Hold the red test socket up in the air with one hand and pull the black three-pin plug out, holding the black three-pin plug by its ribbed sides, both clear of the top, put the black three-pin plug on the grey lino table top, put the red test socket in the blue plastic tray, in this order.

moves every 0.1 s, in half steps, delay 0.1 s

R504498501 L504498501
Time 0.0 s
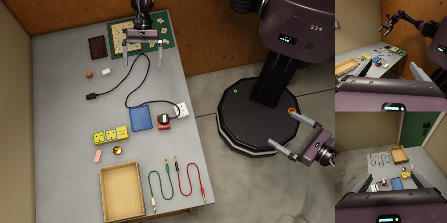C566 R457744398494564423400491500110e502719512 L567735335428523566568501574110e679730338

R504508499503506497500
R508524494506514493460
R514544487511522488460
R517556484514530485461
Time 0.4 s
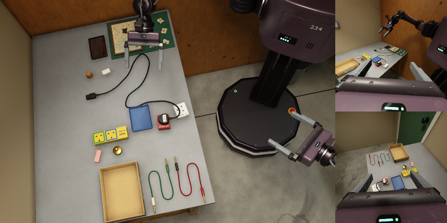C566 R458749397490568427401496510093e501719511 L568734335428523566568501574110e679730338

R519566482517536484500
R519572482517540482500
R519574482517542484500
R520574480514542485500
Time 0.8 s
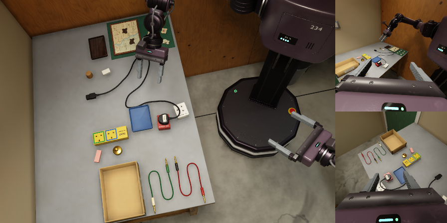C566 R462765392480578441408506538069e495717505 L568734334428523566568501574110e679730338

R520574480514544487500
R521574483514546487500
R521572483513546489500
R519572482512546493500
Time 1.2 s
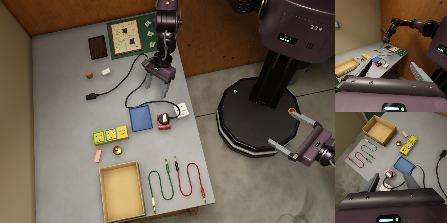C566 R465782388471586458427509568069e485718491 L568734334428523566568501574110e679730338

R519572482510546494500
R519572482510548494500
R521572483509548496500
R521572481508548500500e476530384
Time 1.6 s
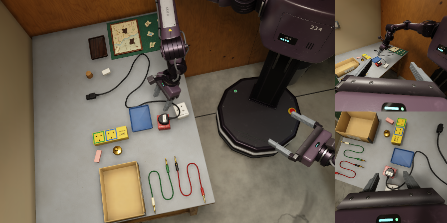C566 R469798384463590476456505589069e476724470 L568734334428523566568501574110e680730338

R519564484506544501500e488526394
R516552486505538503500e496518402
R515544491504532501500e502514420 L503498505
R512530493501524502500e504504437
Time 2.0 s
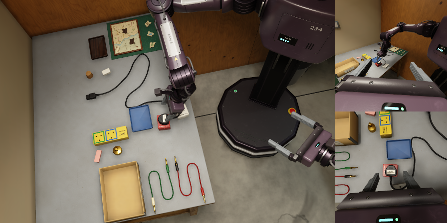C566 R472811380457590492484501599069e475728451 L568734334428523566568501574110e680730338

R509518498501514502500
hold
R501500502
hold
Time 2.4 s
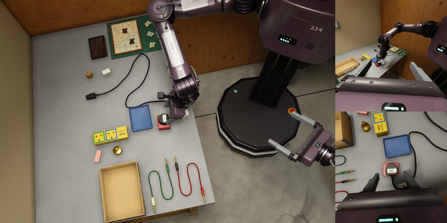C566 R473814379456590495490500599069e475728446 L568734335428523566568501574110e680730338

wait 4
R501498502
hold
hold
R501500502
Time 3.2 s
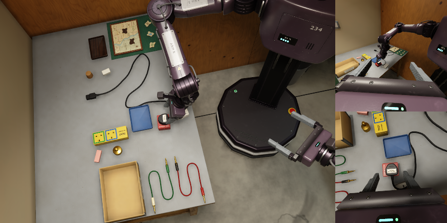C566 R473814380456590495490500599069e475728446 L568734335428523566568501574110e680730338

R498510501
R493520502e500496494
R489530501e501496490
R485534500
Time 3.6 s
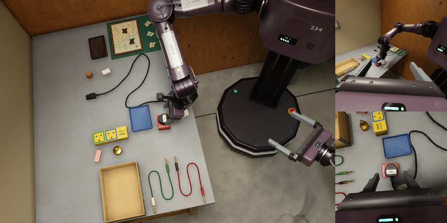C566 R471818380456590495490500599069e475727446 L568735335428523566568501574110e680730338

R487534501
R489528501
R494520500500500500500
R498514501
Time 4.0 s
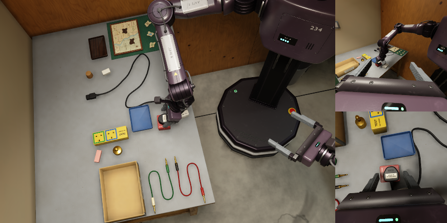C566 R469825379456590496490500599069e475729445 L568734335428523566568501574110e680730338

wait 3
R501498502500500500460
R501498502500500500460
R502498500500500500460
hold
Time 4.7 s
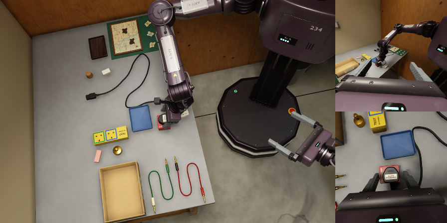C566 R469826379456590496490500599069e475730445 L568735335428523566568501574110e680730338

hold
hold
R501498502500500500460
R501500502500500500460
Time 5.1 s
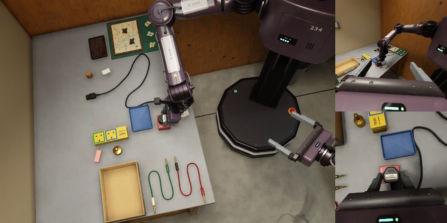C566 R469826379456590496490500599046e475730445 L568735335428523566568501574110e680730338

R501500502500500500490
R501498502500500500490
R501498502500500500490
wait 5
R501482502 L487514511500500500464
R503466503 L471530524
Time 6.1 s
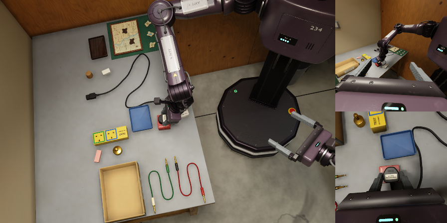C566 R469825380456590496490500599046e475729446 L567735335428523565568501574110e679731338

R505452503500498500500 L456544534
R505444503500496500500 L444552539498498500500
R508438508500490500500e498474516 L437560544
R512436511500484500500e496466524 L434562547
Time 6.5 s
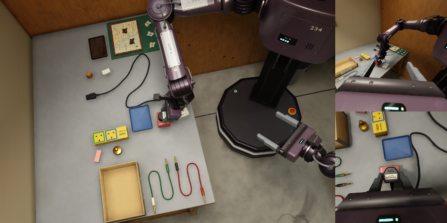C566 R469815380457590494487500599046e475725449 L556745342428524565567501574076e673738337

R514448516500478500500e497474534 L434564547500498498500
R518466519500476500500 L434566547499498498500
R520480520500474500500 L434564547
R520484518500474500500 L434566547
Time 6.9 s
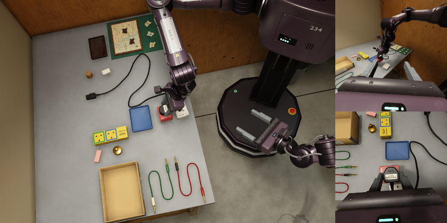C566 R472805384458590487471500596046e475722459 L541760352428525565567500574074e662746337

R520486520500474502500 L433566545499498498500
R520486520500474502500 L435564545
R520486520500474500500 L435564545
R520486518500474500500 L435564545500498500500
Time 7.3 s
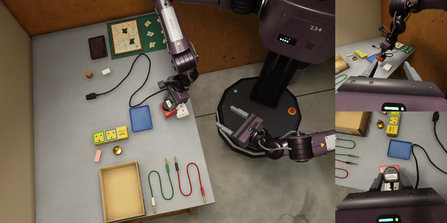C566 R476803388461590479452500588046e476721470 L526774362428526565567500574074e649752339

R520486518500474500500 L435564545498496500500
R520486518500474500500 L434564547
R520486520500476500500 L434560549
R518488517500478500500 L434556549
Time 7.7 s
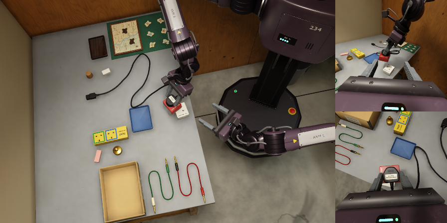C566 R480800391466590472436500576046e479721480 L510789372428527563566500575074e634757344

R515490514500482500500 L440546547
R514490512500486500500 L450536543
R512492509500488500500 L462526534
R509494506500492500500 L478516523
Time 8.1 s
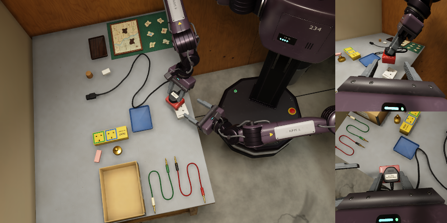C566 R483799394470590468426500567046e482721487 L497799382428527563566500575074e621760351

R507494504500496500500 L491506512
L499502504
hold
hold
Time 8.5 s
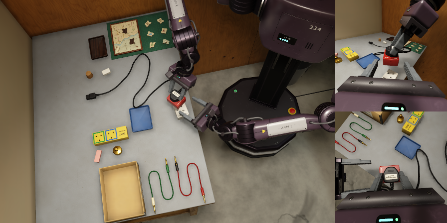C566 R483798395472590467424500565046e482721487 L494801384427527563566500575074e619760352

hold
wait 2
L506496501500500498500
R504498501 L506494501
hold
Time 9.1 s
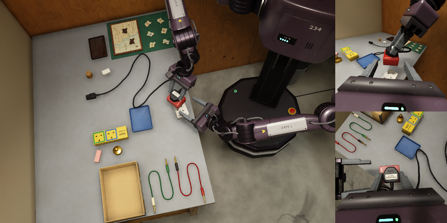C566 R483798395472590467424500565046e482721487 L495800384427528563566500576074e620760352

L503498503
hold
hold
L498500508
L490502516
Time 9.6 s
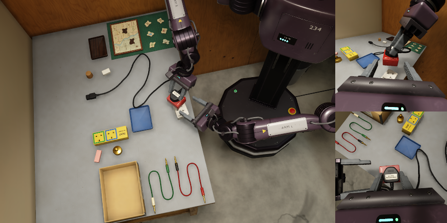C566 R483798395472590467424500565046e482721487 L494800385427528563566500576074e619760352

L479506524
L474510528
L469510531
L470510529
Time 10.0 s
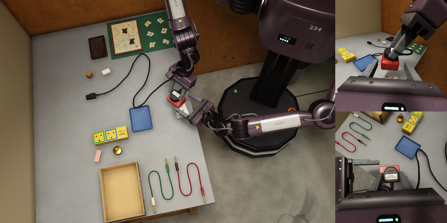C566 R483798395471590467424500565046e482721487 L488803391428527563566499575074e613760357

L475508527
L480506522
L486504515
L491502510
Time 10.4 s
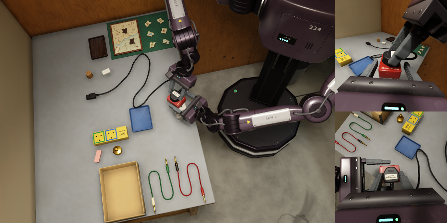C566 R483798395472590467424500565046e482721487 L483805395428527563566500575074e607759362

L498500508
hold
hold
L504498501500500500460
L504498501500500500460
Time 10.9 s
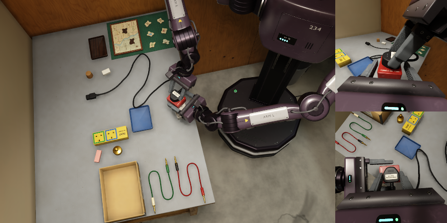C566 R483798395472590467424500565046e482721487 L482805396428528563566499575074e606759362

L504498501498500500460
hold
hold
L504498501500500500460
R500496500500500502500 L503496505502500500490
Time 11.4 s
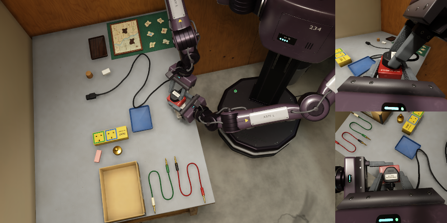C566 R484798395472590467424500565046e482721487 L482805396428528563565500576055e606759362

R500496500 L503496503502500500490
L505496503500502500490
hold
hold
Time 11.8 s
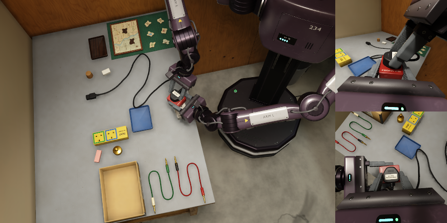C566 R484798395472590467424500565046e482721487 L482805396428528563565500576054e606759362

hold
L505498503
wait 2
R500488500
R500480502
R500472502 L506500501500500500500
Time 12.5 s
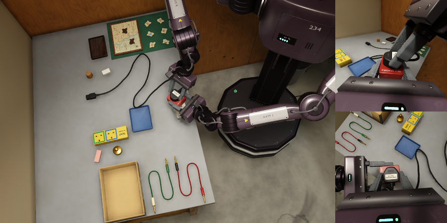C566 R483797395472590468424499565046e482721488 L482804396428527563566500575054e606759362

R498466500
R499462498
R500460498
R500456498
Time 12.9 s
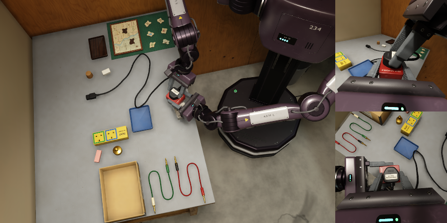C566 R483794396472591469424499565046e482721487 L481801396427524564566500575054e606759362

R502450499
R501456502
R507478506
R503490505
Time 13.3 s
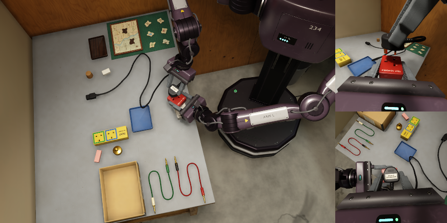C566 R482785395471590466424500565046e483721488 L482805396428528563566499575054e606759362

R503496503
L504498501
hold
hold
hold
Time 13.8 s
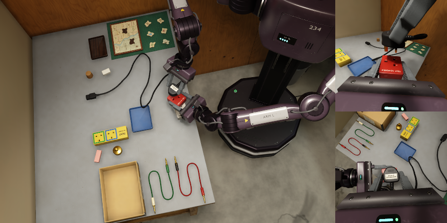C566 R482785395471590467424500565046e483721488 L482805396428528563566499575054e606759362

R504500501
hold
R504498501
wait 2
R497500518495494503500
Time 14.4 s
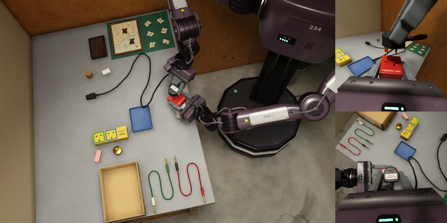C566 R483785395471590467424500565046e483721488 L482805396428528563566499575054e606759362

R491506535493488504500
R485512552488482507500
R478514560485478509500
R472518567481474510500e634512613
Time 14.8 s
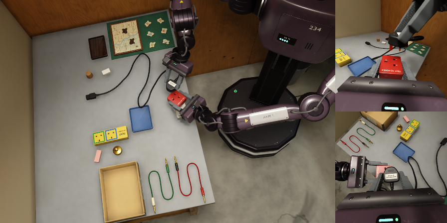C566 R479788405472586457417501555046e499722509 L482805396428528563566499575054e606759362

R469528571481472512500e639512594
R470546569481474512500e620510564
R473564563483476510500e576494534 Le494500509
R480582546485482509500e514470508
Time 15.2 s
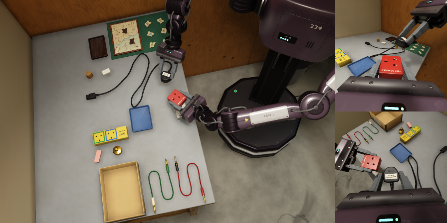C566 R472798419476576440407501538046e524723524 L482805396428528563566500575054e605759363

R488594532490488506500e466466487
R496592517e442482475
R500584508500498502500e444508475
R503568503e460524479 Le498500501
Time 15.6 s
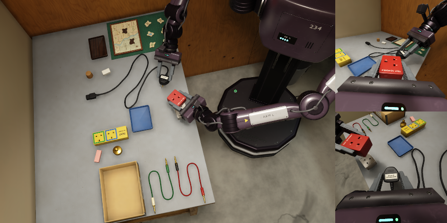C566 R470818424478573436405500533046e515720520 L482805396428528563566499575054e606759363

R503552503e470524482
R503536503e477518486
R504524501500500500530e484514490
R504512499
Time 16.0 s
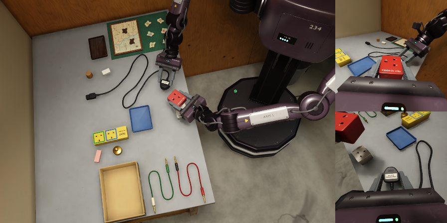C566 R470828424478573436405500532046e511724518 L482805396428528563566499576054e606760363

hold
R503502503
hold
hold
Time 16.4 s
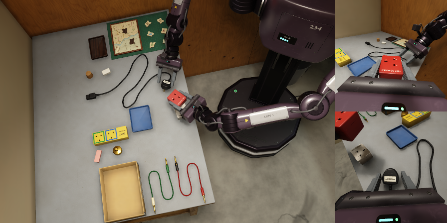C566 R470828424478573436405500532070e510724518 L482805396428528563566499575054e606760363

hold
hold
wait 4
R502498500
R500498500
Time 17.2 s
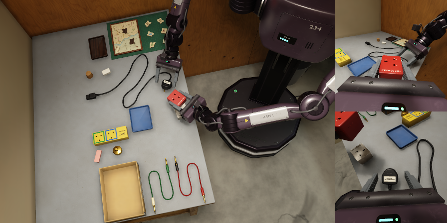C566 R470828424478573436405500532076e510724518 L482805396428528563566499576054e606760363

hold
hold
hold
R507474506
R510450511502502499500
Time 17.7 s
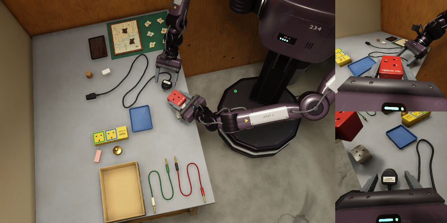C566 R470828424478573436405500532076e511723518 L482805396428528563566499575054e606760363

R513430505505506497500e532468519 Le495496503
R517420492509512496500e529472514
R519422476515518491500e506478501
R522432462519522488500e473490485
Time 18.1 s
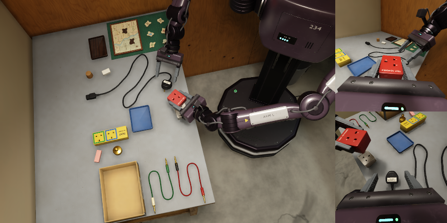C566 R472812424476577441408500539076e517716521 L482805396428528563566499575054e606759363

R522442454522526487500e442502469 Le496500501
R523446450522526487500e416512449
R527450443522526487500
R531454438519524488500
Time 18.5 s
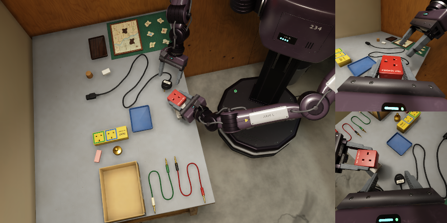C566 R477800414475588459417502555076e501717511 L482805396428528563566499576054e605759363

R532468434514518493500
R532484438509512496500
R529496450507506498500
R522502464 L503496503
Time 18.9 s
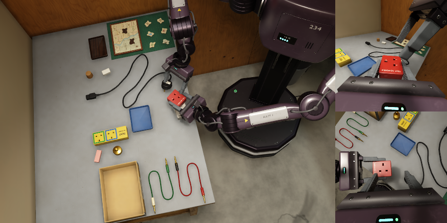C566 R483795400475592471424500565076e484719489 L482805396428528563566499576054e606759363

R513502483500500500500
hold
hold
R504498501
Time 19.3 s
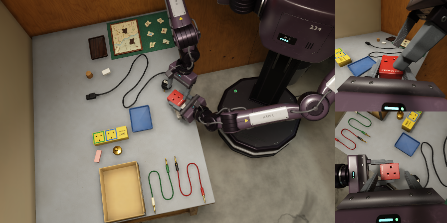C566 R485795397475592471424500565076e482720486 L482805396428528563566499576054e606759363

hold
hold
hold
hold
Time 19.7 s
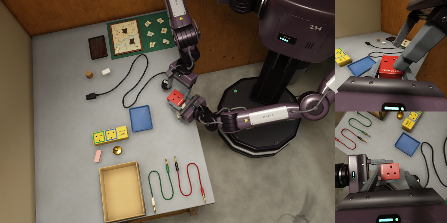C566 R485795396475592471424500565076e482720486 L482805396428528563566499575054e606759363

R503508497
R500520492
R499528487
R497532487
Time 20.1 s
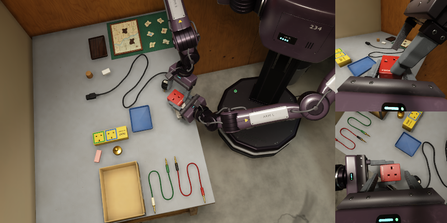C566 R485799395475592471424500565076e481720484 L482805396428528563566499576054e606759363

R497532489
R498526493
R501518496
R500510498
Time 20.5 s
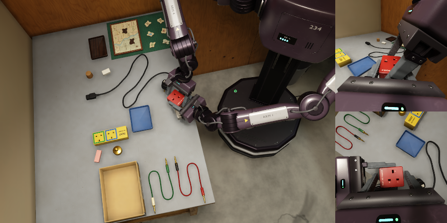C566 R484806393475592471424500565076e480721481 L482805396428528563566499575054e606759363

R502504500
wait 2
R502498500500500500460
R502498500500500500460
R502498500500500500460
